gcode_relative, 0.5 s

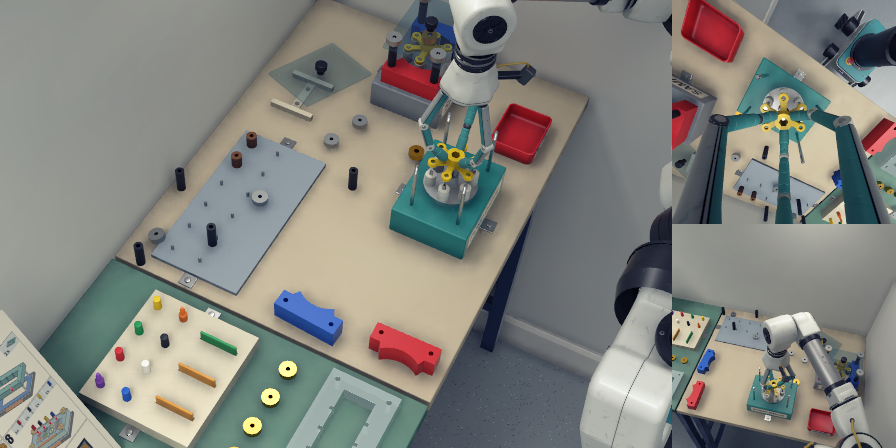R 436 -300 129, 0 1 -100, -10 99 1, 21, tips 0 -17 198, 14 8 199, -15 9 199. Base. Camera 48 793 1439, 29 -53 -80, -85 -52 4

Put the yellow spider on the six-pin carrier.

G91 G1 X-0.1 Y-0.3 Z-9.2 A0.0 B0.0 C0.0 S6.2
